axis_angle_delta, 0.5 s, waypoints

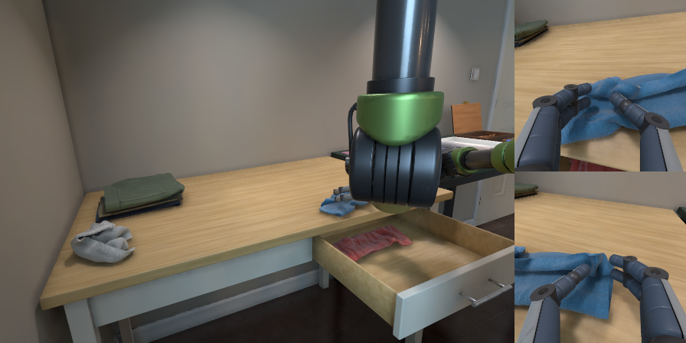R 539 -206 863, 88 30 -37, 37 -92 13, 27, tips 0 -23 145, 12 21 147, -12 21 147. L 485 -27 863, 88 22 -43, 14 -97 -21, 26, tips 0 22 146, 12 -21 147, -12 -21 147. Base. Camera -201 533 1184, 90 -36 -26, -38 -92 -5

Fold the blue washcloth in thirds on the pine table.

right position: -2.7 -0.9 2.1; rotation: -0.18 0.97 -0.16 9.8; gripper: 6.2; thumb: 0.0 -1.7 0.0; index: 0.0 1.8 0.0; middle: 0.0 1.8 0.0
left position: -2.8 -0.5 2.1; rotation: -0.46 0.83 0.32 9.9; gripper: 6.2; thumb: 0.0 1.8 0.0; index: 0.0 -1.8 0.0; middle: 0.0 -1.8 0.0
base: 0.0 0.0 0.0
